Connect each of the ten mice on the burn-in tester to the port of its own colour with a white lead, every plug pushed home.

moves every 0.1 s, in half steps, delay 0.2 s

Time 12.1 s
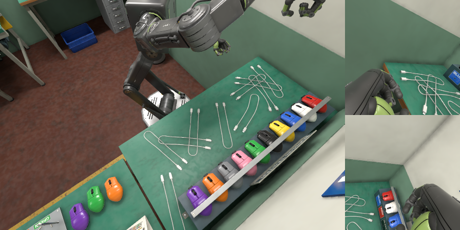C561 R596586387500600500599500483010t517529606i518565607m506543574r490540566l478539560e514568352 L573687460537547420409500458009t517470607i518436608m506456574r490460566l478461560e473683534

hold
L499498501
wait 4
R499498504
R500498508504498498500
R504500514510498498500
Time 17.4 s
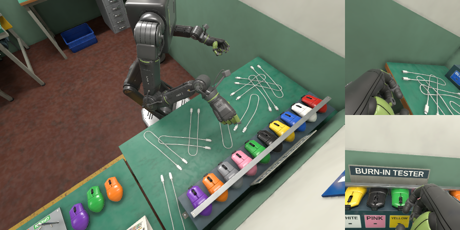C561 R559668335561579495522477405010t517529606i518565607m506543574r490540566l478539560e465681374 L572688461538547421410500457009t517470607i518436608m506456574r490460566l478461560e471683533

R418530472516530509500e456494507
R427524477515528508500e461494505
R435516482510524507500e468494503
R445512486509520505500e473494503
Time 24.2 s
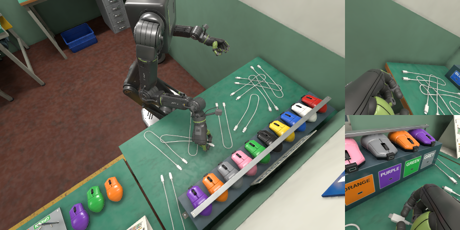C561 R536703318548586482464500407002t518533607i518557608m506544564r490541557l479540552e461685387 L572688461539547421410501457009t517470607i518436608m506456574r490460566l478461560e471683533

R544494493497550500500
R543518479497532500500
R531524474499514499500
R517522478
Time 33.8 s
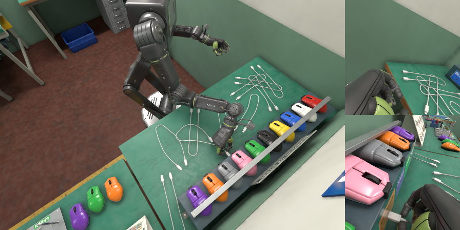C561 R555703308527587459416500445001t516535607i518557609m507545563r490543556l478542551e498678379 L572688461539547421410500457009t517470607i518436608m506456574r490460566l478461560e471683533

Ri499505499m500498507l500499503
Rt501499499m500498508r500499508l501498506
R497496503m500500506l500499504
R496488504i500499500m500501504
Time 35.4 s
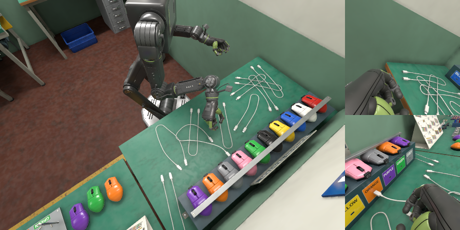C561 R550690341555573459439502421009t517529606i518565608m507543574r490540566l479540559e470687393 L572688461539547421410500457009t517470607i518436608m506456574r490460566l478461560e471683533

R519490587488454468500e417482493
R519490587488454468500e424478486
R519490584491454468500e438478479
R517490571494462473500e456482480
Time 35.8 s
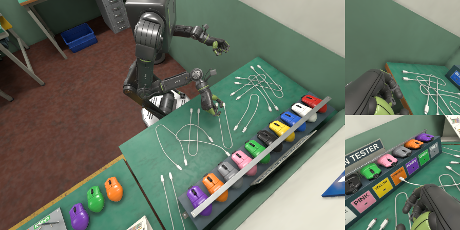C561 R555687361581553476470502405009t517529606i518565608m507543574r490540566l479540559e450684393 L572688461539547421410500457009t517470607i518436608m506456574r490460566l478461560e471683533

R514492553496472480500
R507496528498484490500
R503500508
hold
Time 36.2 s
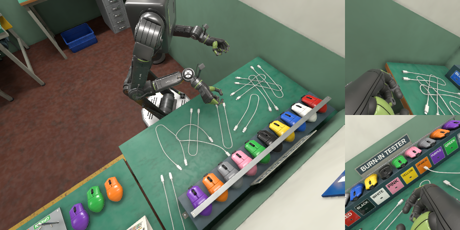C561 R558685377593537497496500400010t517529606i518565608m507543574r490540566l479540559e441681390 L572688461539547421410500457009t517470607i518436608m506456574r490460566l478461560e471683533

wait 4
R501500499
hold
hold
hold
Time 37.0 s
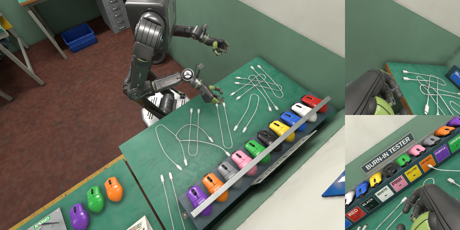C561 R559685379594534501501500400010t517529606i518565608m507543574r490540566l479540559e440680389 L572688461539547421410500457009t517470607i518436608m506456574r490460566l478461560e471683533

B500499498
B500496493
B500491485
B500487477
R500500494 B500482470
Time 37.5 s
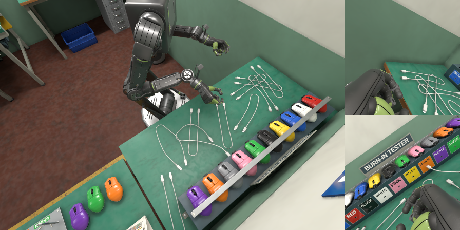C561 R558685378594534500500500400010t517529606i518565608m507543574r490540566l479540559e440680389 L572688460538547420410500457009t517470607i518436608m506456574r490460566l478461560e471683532

B501478463
B500474455
B500470448
B500467443
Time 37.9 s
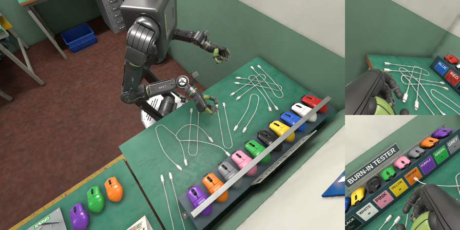C561 R547685360593534490489500401010t517529606i518565608m507543574r490540566l479540559e432680384 L570688440529547417406500467009t517470607i518436608m506456574r490460566l478461560e476683524

B500464438
B499461433
B498458429
B498456425
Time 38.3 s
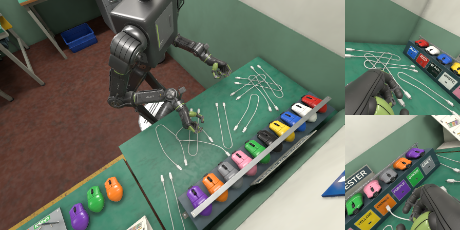C561 R525685333590534473472500404010t517529606i518565608m507543574r490540566l479540559e417680377 L562688407514547413401500485009t517470607i518436608m506456574r490460566l478461560e484683508

B499455422
B499454420
B498453418
R500498500499500499500 B498452417
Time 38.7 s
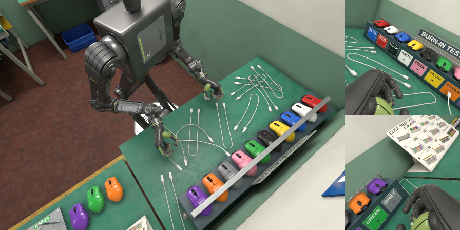C561 R489685304582534453450500413010t517529606i518565608m507543574r490540566l479540559e395680373 L542688368493547412400500508009t517470607i518436608m506456574r490460566l478461560e490683485

B498453418
B498453419
B498454421
B499455424
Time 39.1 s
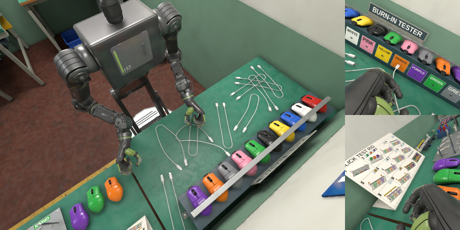C561 R444685283567534434430500428010t517529606i518565608m507543574r490540566l479540559e370680374 L511688332471547417406500533009t517470607i518436608m506456574r490460566l478461560e491683458

B499457426
B499460430
B499462434
B499465440
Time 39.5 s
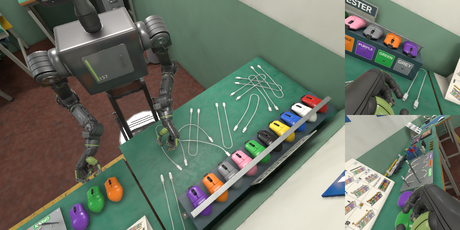C561 R399685275550534420415500447009t517529606i518565608m507543574r490540566l479540559e348680380 L476688307453547426416500554009t517470607i518436608m506456574r490460566l478461560e485683434

R503498503 B500468445
B500472451
B500476458
B500480465
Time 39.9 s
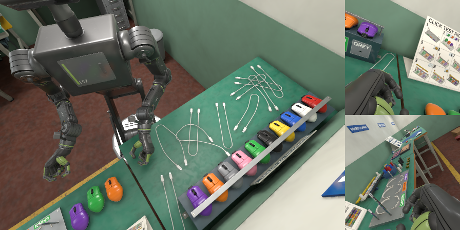C561 R364685276535534413407500463009t517529606i518565608m507543574r490540566l479540559e332680389 L445688293440547435427501568009t517470607i518436608m506456574r490460566l478461560e476683416

B500484473
R503498500 B500488480
B500493487
hold
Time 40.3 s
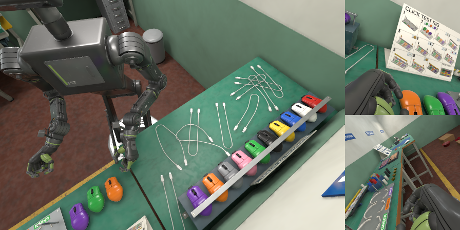C561 R345685279526534410404500472009t517529606i518565608m507543574r490540566l479540559e323680396 L427688289434547441434500575009t517470607i518436608m506456574r490460566l478461560e470683406

hold
hold
hold
hold
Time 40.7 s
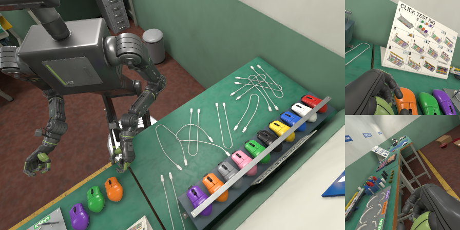C561 R342685280525534409404500474010t517529606i518565608m507543574r490540566l479540559e321680397 L425688288433547442435500576009t517470607i518436608m506456574r490460566l478461560e468683404

hold
L523498507501500499500
L549496517503498497500
L574494526505496494500
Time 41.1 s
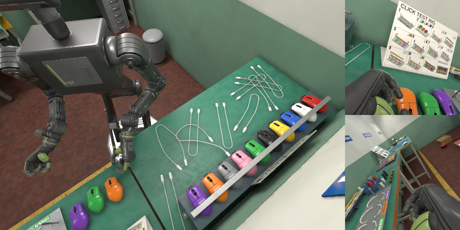C561 R342685280525534409404500474010t517529606i518565608m507543574r490540566l479540559e322680397 L425688288433547443435500576009t517470607i518436608m506456574r490460566l478461560e468683404

L590494532507496493500
L597494533507498493500e590448535
L597494533507496495500e590438535
L597492533507496495500
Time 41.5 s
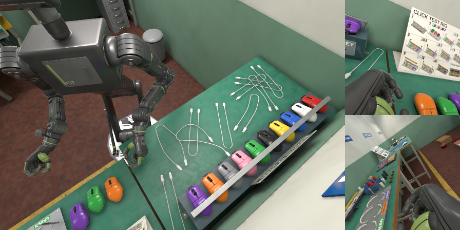C561 R342685280525534409404500474010t517529606i518565608m507543574r490540566l479540559e321680397 L442687295437552443433500575009t517470607i518436608m506456574r490460566l478461560e481677410

L597492533507496493500
L595492534507496493500
L595494534507496493500
L597496533507496493500
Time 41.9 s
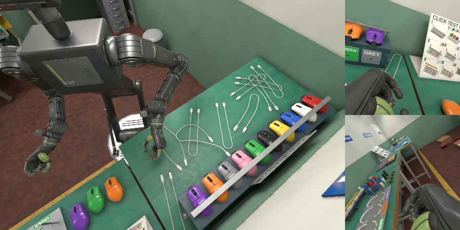C561 R342685280525534409404500474010t517529606i518565608m507543574r490540566l479540559e321680397 L464685302441558444431500573009t517470607i518436608m506456574r490460566l478461560e499662418

L597496533507496493500
L597496533507496493500
L595498532507496493500
L587498529507496493500e510442519
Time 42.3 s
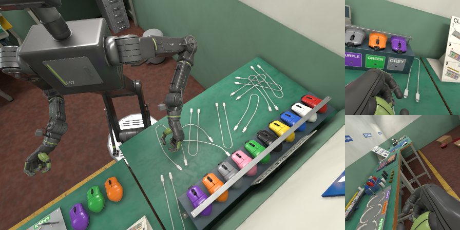C561 R342685280525534409404500474010t517529606i518565608m507543574r490540566l479540559e321680397 L485685310445564446429499571009t517470607i518436608m506456574r490460566l478461560e510643426

L581500527507496493500e486482528
L582500528507494493500e471508533
L588502531507494493500e473512527
L591502533507496493500
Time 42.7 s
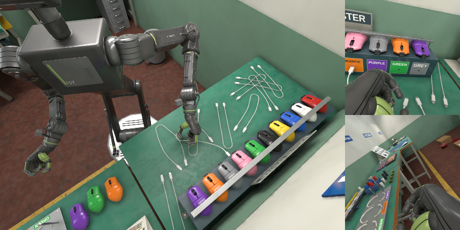C561 R342685280525534409404500474010t517529606i518565608m507543574r490540566l479540559e321680397 L505685317450569448428500569009t517470607i518436608m506456574r490460566l478461560e512630431

L598504534507496493500e485510511
L601506534509496492500e482528505
L601506534509496492500e477552496
L600508536507496493500e478564486
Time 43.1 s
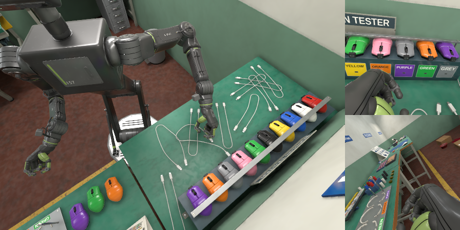C561 R342685280525534409404500474010t517529606i518565608m507543574r490540566l479540559e321680397 L526686325455574450425500566009t517470607i518436608m506456574r490460566l478461560e507632435

L600510536507496493500e486562474
L600510536509496492500e499550465
L600510536509496492500e516522464
L600510536509496492500
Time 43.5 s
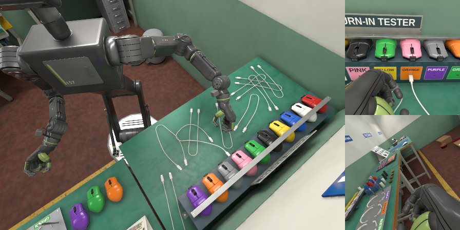C561 R342685280525534409404500474010t517529606i518565608m507543574r490540566l479540559e321680397 L549689333460579453423500564009t517470607i518436608m506456574r490460566l478461560e503644433

L600510536509496492500
L598512534509496492500
L592516532509496492500
L577526528508496494500
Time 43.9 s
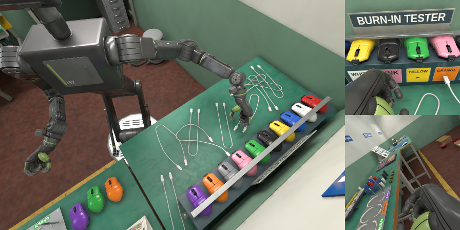C561 R342685280525534409404500474010t517529606i518565608m507543574r490540566l479540559e321680397 L572691341465583457422500563009t517470607i518436608m506456574r490460566l478461560e508647424

L552542520505496494500
L529548510504498496500
L512542505
L501530501
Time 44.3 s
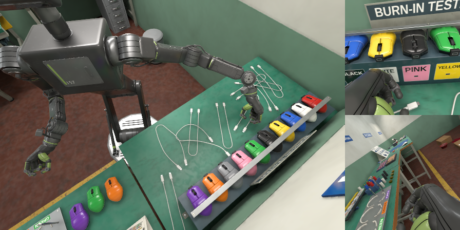C561 R342685280525534409404500474010t517529606i518565608m507543574r490540566l479540559e321680397 L587699347469586460421500561009t517470607i518436608m506456574r490460566l478461560e515646414

L497516500
hold
hold
hold
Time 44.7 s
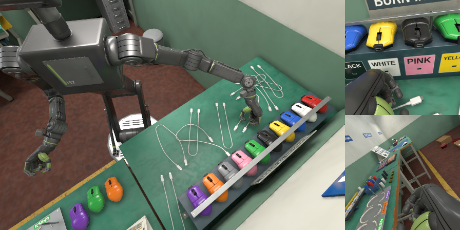C561 R342685280525534409404500474010t517529606i518565608m507543574r490540566l479540559e321680397 L588705347470587460421500561009t517470607i518436608m506456574r490460566l478461560e515649409

hold
hold
L497496495
hold
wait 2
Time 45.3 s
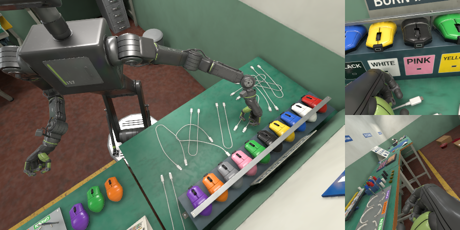C561 R342685280525534409404500474010t517529606i518565608m507543574r490540566l479540559e321680397 L588705347470587460420500561009t517470607i518436608m506456574r490460566l478461560e515649409

hold
Le494518486
Le486536474
L497500497e487538467
Le488534462
L497498497e489532458
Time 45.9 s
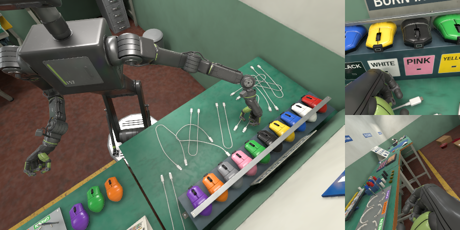C561 R342685280525534409404500474010t517529606i518565608m507543574r490540566l479540559e321680397 L588705347470587460420500561009t517470607i518436608m506456574r490460566l478461560e514653407

Le492528455
Le493522454
Le496518451
L497498497e499514450
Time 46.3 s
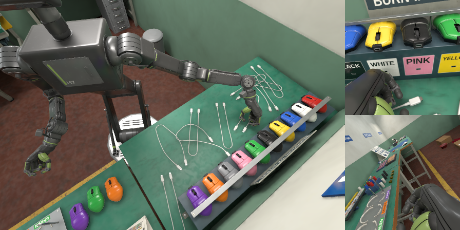C561 R342685280525534409404500474010t517529606i518565608m507543574r490540566l479540559e321680397 L588705347470587460420501561009t517470607i518436608m506456574r490460566l478461560e511660398

Le500510449
L497498497501500501500e501502460
Le503498481
hold
